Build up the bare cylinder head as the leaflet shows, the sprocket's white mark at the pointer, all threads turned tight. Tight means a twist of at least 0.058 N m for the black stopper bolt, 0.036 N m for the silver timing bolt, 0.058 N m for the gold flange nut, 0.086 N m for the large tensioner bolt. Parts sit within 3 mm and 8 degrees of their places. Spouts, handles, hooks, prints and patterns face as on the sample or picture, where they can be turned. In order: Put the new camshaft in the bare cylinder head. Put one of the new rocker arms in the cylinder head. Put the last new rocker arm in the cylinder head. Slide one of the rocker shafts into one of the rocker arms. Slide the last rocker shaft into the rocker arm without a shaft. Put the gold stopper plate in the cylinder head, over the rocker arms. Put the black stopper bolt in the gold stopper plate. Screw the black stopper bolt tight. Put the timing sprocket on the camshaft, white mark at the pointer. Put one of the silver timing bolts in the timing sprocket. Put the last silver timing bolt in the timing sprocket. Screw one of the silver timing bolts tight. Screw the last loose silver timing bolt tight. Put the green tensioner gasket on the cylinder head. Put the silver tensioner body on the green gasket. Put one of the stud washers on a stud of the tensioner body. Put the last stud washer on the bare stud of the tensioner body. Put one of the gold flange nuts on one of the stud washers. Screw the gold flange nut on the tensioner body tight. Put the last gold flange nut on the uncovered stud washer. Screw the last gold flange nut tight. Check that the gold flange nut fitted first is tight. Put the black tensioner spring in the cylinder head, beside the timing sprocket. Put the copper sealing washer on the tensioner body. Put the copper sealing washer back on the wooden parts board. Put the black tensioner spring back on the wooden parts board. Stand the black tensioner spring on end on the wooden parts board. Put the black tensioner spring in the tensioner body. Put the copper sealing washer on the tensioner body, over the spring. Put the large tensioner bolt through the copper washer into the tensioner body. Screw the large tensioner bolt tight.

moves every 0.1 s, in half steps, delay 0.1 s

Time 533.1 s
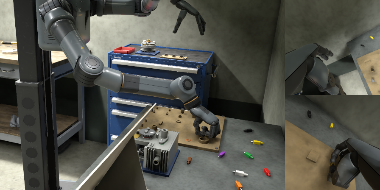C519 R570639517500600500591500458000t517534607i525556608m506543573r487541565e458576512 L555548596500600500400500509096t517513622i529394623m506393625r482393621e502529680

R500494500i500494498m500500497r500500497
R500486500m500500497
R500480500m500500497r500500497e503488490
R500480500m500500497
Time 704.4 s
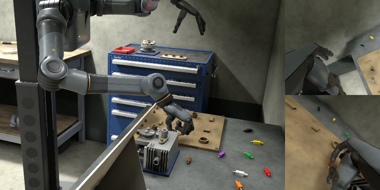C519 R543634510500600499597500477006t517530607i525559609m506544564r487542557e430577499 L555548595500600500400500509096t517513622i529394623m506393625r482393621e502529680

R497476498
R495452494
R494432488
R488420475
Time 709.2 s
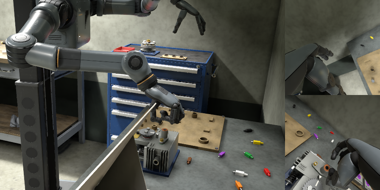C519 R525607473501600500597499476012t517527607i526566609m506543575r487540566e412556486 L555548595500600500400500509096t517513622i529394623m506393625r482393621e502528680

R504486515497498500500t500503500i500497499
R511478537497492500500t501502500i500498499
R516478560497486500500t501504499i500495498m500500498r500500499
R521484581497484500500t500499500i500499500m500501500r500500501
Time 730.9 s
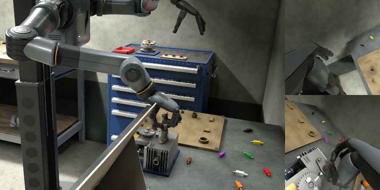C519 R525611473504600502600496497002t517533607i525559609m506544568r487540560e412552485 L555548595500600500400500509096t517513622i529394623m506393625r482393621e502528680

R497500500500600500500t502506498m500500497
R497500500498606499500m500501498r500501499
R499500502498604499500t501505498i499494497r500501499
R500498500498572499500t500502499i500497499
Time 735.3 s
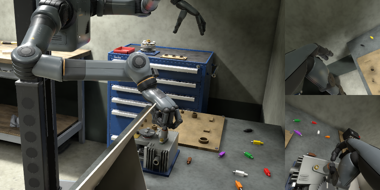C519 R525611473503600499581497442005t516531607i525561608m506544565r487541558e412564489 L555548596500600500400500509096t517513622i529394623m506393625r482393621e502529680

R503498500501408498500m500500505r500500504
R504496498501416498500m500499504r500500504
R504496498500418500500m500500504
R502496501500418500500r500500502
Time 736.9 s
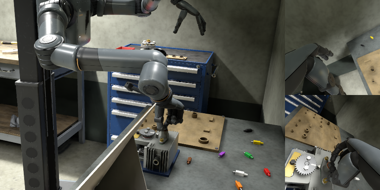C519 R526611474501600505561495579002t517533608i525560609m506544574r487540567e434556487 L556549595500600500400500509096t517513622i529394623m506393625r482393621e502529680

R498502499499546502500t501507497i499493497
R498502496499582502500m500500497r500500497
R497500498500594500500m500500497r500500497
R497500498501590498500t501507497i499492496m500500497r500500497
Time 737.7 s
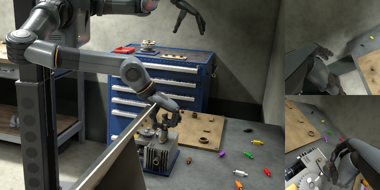C519 R525611473503600502600497495001t516534607i525559609m506544568r487541560e412555486 L555548595500600500400500509096t517513622i529394623m506393625r482393621e502528680

R497502500498602499500t502507497m500500497r500501498
R497502500498608499500
R498500499498600499500t501505498i499494497r500501499
R500498500498564499500t500502499i500498499m500500501r500500501
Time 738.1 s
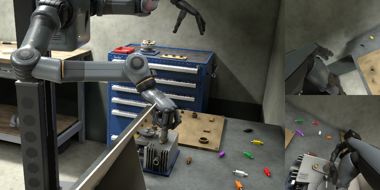C519 R525611473504600499572496430001t517534607i525559609m506544564r487542557e414570492 L555548596500600500400500509096t517513622i529394623m506393625r482393621e502528680

Rt499500500i500501500
Rt500499500i500502500r500499501
R498498499500492500500t501498500i500503500
R501498498500456500500t501498500i500503500e467472481
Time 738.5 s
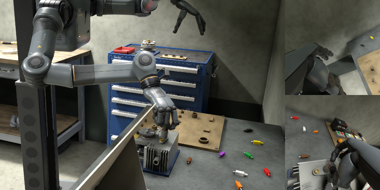C519 R525611473504600497550495413003t516532607i525559609m506544565r487542558e419574495 L555548595500600500400500509096t517513622i529394623m506393625r482393621e502528680

R503498500500416500500
R500498500500398500500i500502500m500500501
R500498500500394500500
R503498500501402498500m500499505r500499504
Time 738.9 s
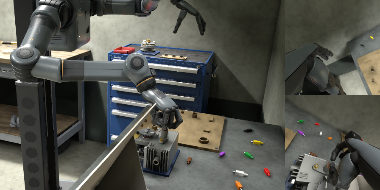C519 R525611473504600499586496448006t517530607i525562609m506544565r487541558e411565490 L555548596500600500400500509096t517513622i529394623m506393625r482393621e502528680

R504498498501410498500m500500506r500499506e515442476
R504496498500414500500m500500506r500499506
R504496501500412500500m500500504r500500504
R503496502501410498500t501503500i500497500m500500503r500500503
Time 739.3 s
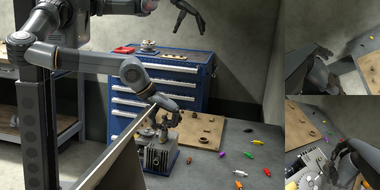C519 R525611473503600501599497514007t517530607i525563609m506544572r487540564e413554485 L555548595500600500400500509096t517513622i529394623m506393625r482393621e502529680

R502500504503404500500t501504500i500495500
R502500504502408501500t500504500i499495500
R502500504500442500500i500500499
R500502503t500500499i500498498
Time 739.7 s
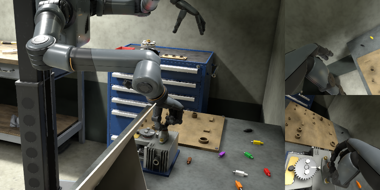C519 R526611473502600504568495573002t517533607i525560610m506544574r487540567e431557487 L555548595500600500400500509096t517513622i529394623m506393625r482393621e502529680

Rt501503498i500496498m500500498r500500498
R497500500499504502500t501506497i499493497m500500497r500500497
Rt501503498i500496498m500500497r500500497
R498502499500512500500t502504498i500495497m500500497r500500497
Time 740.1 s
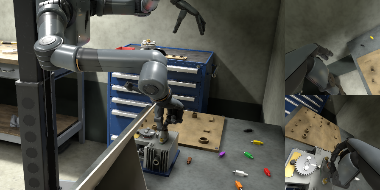C519 R526611474502600504562496578002t517533607i525559609m506544573r487540565e434557488 L555548595500600500400500509096t517513622i529394623m506393625r482393621e502529680

R498502499500550500500i500496498m500500497r500500497
R497502498500584500500t501502499i500498499m500500497r500500497
R495500497500594500500t500503499i500497499m500500497r500500497
R496502499500592500500m500500497r500500497e427480492
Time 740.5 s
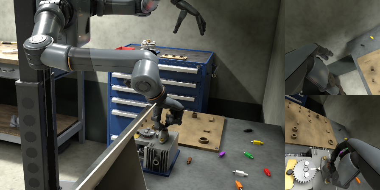C519 R526611473502600503584496554002t517533607i525559608m506544569r487540561e423556486 L555549596500600500400500509096t517513622i529394623m506393625r482393621e502529680

R497502500501586498500t500503499i499494497m500500497r500501498e445510505
R499502502501584498500t501504499m500500497r500501498
R499502502501588498500t501505498i499493496m500501498r500501499e476548520
R499502502500594497500m500501498r500501499
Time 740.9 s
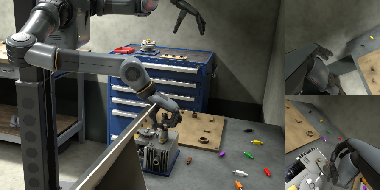C519 R525611473503600502600497492002t517533606i525559609m506544565r487541558e411556486 L555548596500600500400500509096t517513622i529394623m506393625r482393621e502528680

R497502500498602499500t501506498i499492496r500501499
R497502500498608499500r500501499
R499500502498594499500t501504499i500495498
R500500500498554499500t500501500i500499500
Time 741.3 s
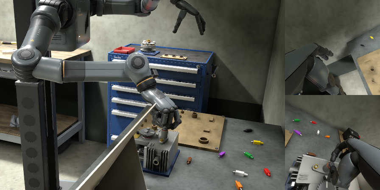C519 R525611473504600498569496428003t517533607i525559609m506545563r487542557e415570492 L555548596500600500400500509096t517513622i529394623m506393625r482393621e502528680

R500498500500518500500t500499500i500501500r500499501
Rt500499500i500503500
R501498498500486500500t500498500
R503498500500446500500
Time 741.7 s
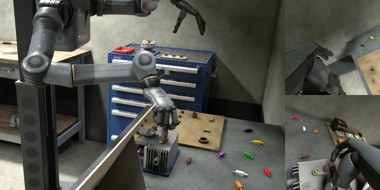C519 R524611473504600497550496413004t516532607i525560609m506545563r487542557e419573495 L555548595500600500400500509096t517513622i529394623m506393625r482393621e502529680

R502498501500412500500e446448469
R500498500500396500500
R500498500500396500500t501500500i500501500m500499505r500499503
R503498500501402498500m500498507r500499505
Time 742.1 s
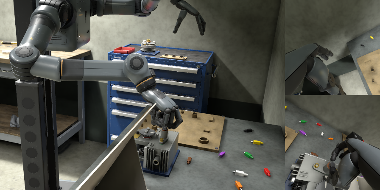C519 R525611473503600499587497451006t516531607i525561609m506545563r487541557e411564490 L555548596500600500400500509096t517513622i529394623m506393625r482393621e502529680

R504498498501412498500m500499507r500499505
R504496498500414497500
R503496500501416498500m500501503r500500503
R503496502501424498500t500499501m500500503r500500503
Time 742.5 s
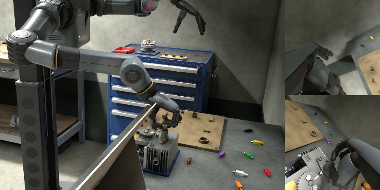C519 R525611473503600502598497517006t517531607i525562609m506543571r487540563e414553485 L555548595500600500400500509096t517513622i529394623m506393625r482393621e502529680

R502496504501454498500m500500503r500500503
hold
hold
hold
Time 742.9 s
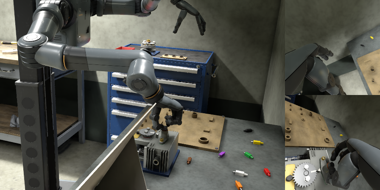C519 R526611473503600504586495551007t517530608i525562609m506544574r487540566e422555486 L555549595500600500400500509096t517513622i529394623m506393625r482393621e502529680

hold
R501504498499458502500t500501500i500499500
R502506501499422502500t500505500i499495500
R505504503500440500500i500499500
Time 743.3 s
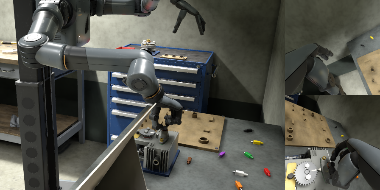C519 R525611473502600503580496560007t517530608i525562609m506544574r487540566e425556486 L555548596500600500400500509096t517513622i529394623m506393625r482393621e502529680

Rt500504500i500501500
Rt501500499i500498499
R496498502500508500500t501502498i499494498m500500498r500500498
R497500500500546500500i500495498m500500497r500500497
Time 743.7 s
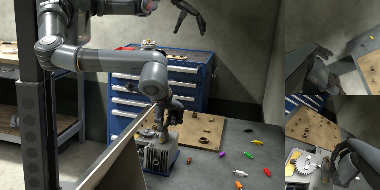C519 R526612473501600504562496579003t517533608i525561609m506544574r487540566e434557488 L555549595500600500400500509096t517513622i529394623m506393625r482393621e502529680

R498500496500584500500t501503499m500500497r500500497
R498500496500596500500t501504499m500500497r500500497
R497500498501592498500t501505498i500495498m500500497r500500497e425478491
R497500500501586498500t501505498m500500497r500500497e443506504
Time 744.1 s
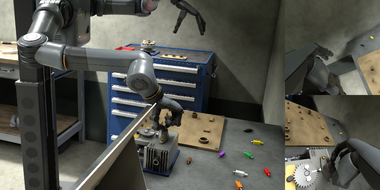C519 R526612473502600503592497540003t517532607i525560609m506544571r487540563e419554485 L555548596500600500400500509096t517513622i529394623m506393625r482393621e502529680

R499500502501584498500t501506498i500493497m500500497r500500497
R499500502501588498500m500500497e475546519
R499500502498596499500t501507497i499493496m500500497r500501498
R497500500498604499500m500500497r500501498
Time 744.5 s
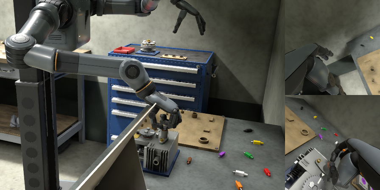C519 R525612473503600501597497478002t517533607i525559609m506544567r487540559e410558487 L555548595500600500400500509096t517513622i529394623m506393625r482393621e502528680

R497500500498606499500m500501498
R498500499498598499500t501504498i500495497
R500498500498560499500t500501499i500498499m500500501r500500501
Rt500499500i500501500
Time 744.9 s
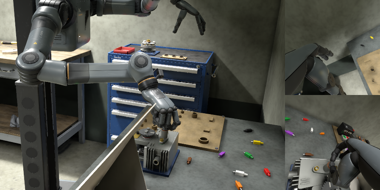C519 R524612473504600498557496418002t516533607i525559609m506545564r487541557e417572494 L555548596500600500400500509096t517513622i529394623m506393625r482393621e502528680

R500496497500502500500i500502500
R500496497500488500500t501498500i500503500
R501498498499450502500
R502502501500414503500
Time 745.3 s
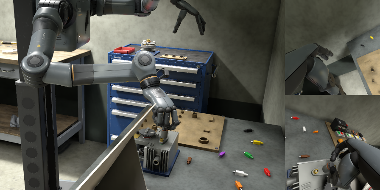C519 R524611473504600497552496415005t516531607i525561609m506544565r487541558e419573495 L555548595500600500400500509096t517513622i529394623m506393625r482393621e502528680

R502500501500396500500e452432464
R503498500501394498500i500501500m500499504r500499503
R501496498501404498500m500500506r500499505
R503496500501412498500m500500506r500499506e517448480
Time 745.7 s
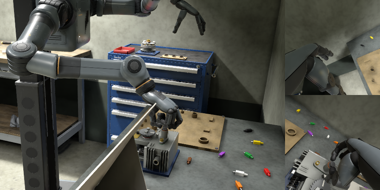C519 R525612473503600500595497468006t517530607i525562609m506544566r487541559e410560488 L555548595500600500400500509096t517513622i529394623m506393625r482393621e502529680

R503498500501416498500m500500505r500500505
R504498501500414500500
R503498500500412500500t501503500i500497500m500500503r500500502
R502498501500406500500t501505500i500495500r500500501
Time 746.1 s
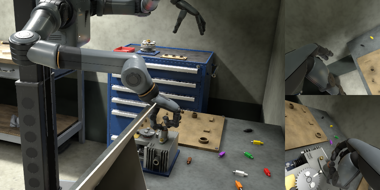C519 R525612473503600502595497531007t517530607i525563609m506543573r487540566e417554485 L555548596500600500400500509096t517513622i529394623m506393625r482393621e502528680

R501500506503410500500
R502500504502442501500i500501500
Rt500499500i500498499
R499502502t500502499i499496498m500500498r500500498
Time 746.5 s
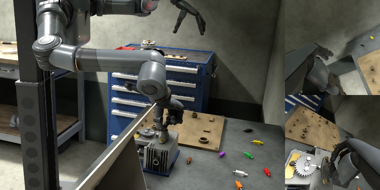C519 R526611474501600505563495578002t518533607i525560609m506544575r487540567e434557488 L555549595500600500400500509096t517513622i529394623m506393625r482393621e502528680

R499502502500502500500t500505497i499493496m500500497r500500497
R500502500500504500500t501506497i500493497m500500497r500500497
R500502500500512500500t501507497m500500497r500500497
R500502497498550499500m500500497r500500497
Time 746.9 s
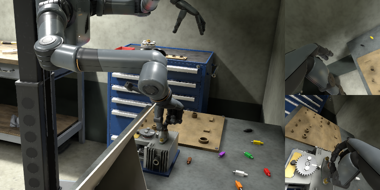C519 R526612474501600505562496578002t517533607i525559608m506544572r487540564e434557488 L555548596500600500400500509096t517513622i529394623m506393625r482393621e502528680

R498502496500584500500m500500497r500500497
R495502497500594500500t502507498m500500497r500500497
R497502498500590500500e428476491
R497504500500588500500m500500497r500501497e443506504
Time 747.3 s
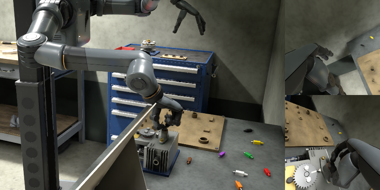C519 R526611473502600503592497538001t517534607i525559609m506544569r487540560e419554485 L555548596500600500400500509096t517513622i529394623m506393625r482393621e502528680

R499504502501586498500
R499504502500586497500m500500497e476548520
R497504500500596497500m500501498r500501499
R497504500501602498500
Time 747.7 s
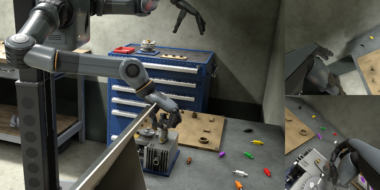C519 R525611473504600501597497475001t517534607i525558609m506544565r487541557e410558487 L555548595500600500400500509096t517513622i529394623m506393625r482393621e502528680

R497504500500606500500
R500502500500594500500t501504498i500496498
R500500500498554499500t500501500i500499500
Rt500499500i500501500
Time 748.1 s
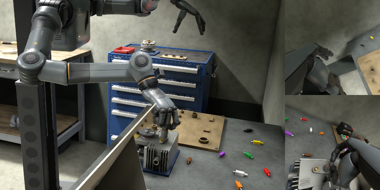C519 R524611473504600498556497417001t517534607i525558609m506545564r487542557e418572494 L555548596500600500400500509096t517513622i529394623m506393625r482393621e502528680

Rt501499500i500502500
R501500498500486500500t501498500i501503500
R503498500499448502500t500498500i500503500
R503498500499412502500t500498500e449446469
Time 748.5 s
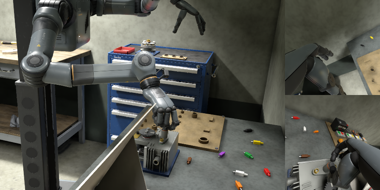C519 R525611473504600497553496415004t517532607i525560609m506545564r487542557e419573494 L555548595500600500400500509096t517513622i529394623m506393625r482393621e502528680

R500498500500396500500
R500498500501394498500
R503498500501404498500m500499502r500499502
R504498498501412498500m500499505r500499505e519448479
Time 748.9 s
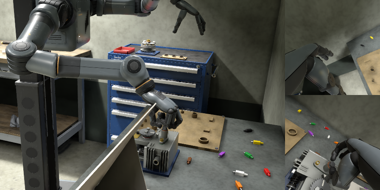C519 R525612473503600500595497469007t517530607i525562609m506545564r487542557e410560488 L555548595500600500400500509096t517513622i529394623m506393625r482393621e502528680

R504496498500416500500m500500506r500498506
R504496501500416500500m500500506r500499506
R503496502501424498500m500500506r500500505
R502498504501454498500
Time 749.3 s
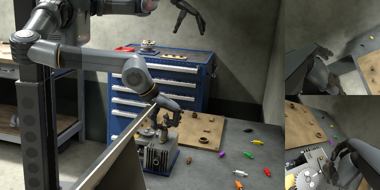C519 R526612473503600502595497531006t517530607i525562609m506544570r487540563e417553485 L555548596500600500400500509096t517513622i529394623m506393625r482393621e502528680

R499498502
Rr500500501
R497498500500500500500
hold
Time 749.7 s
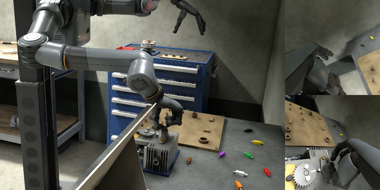C519 R526611473503600503586496550006t517530607i525562609m506544574r487540566e422555486 L555548596500600500400500509096t517513622i529394623m506393625r482393621e502528680

hold
R503504500499458502500t501504500i500496500
R502504501500422500500i500495500
R505500503503440500500t500504501i500501500
